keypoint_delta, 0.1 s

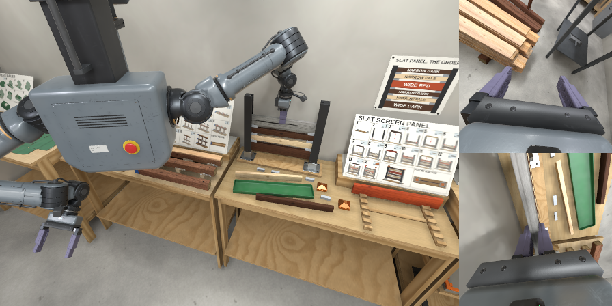R 249 563 1052, 0 100 0, -34 0 -94, 15. L -624 709 447, -19 59 -79, -97 -22 7, 94. Base. Camera 840, -2 58 81, 100 4 0

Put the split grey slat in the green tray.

R500495500495500486505500515 L500500500 B500500500
